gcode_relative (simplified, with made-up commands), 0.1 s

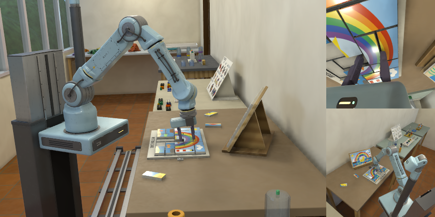R 587 49 33, 12 5 -99, 90 42 13, 41. Base. Camera 1148 -1311 532, -44 86 -25, 90 44 -4

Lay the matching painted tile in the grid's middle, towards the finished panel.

G91 G1 X0.6 Y0.8 Z6.0
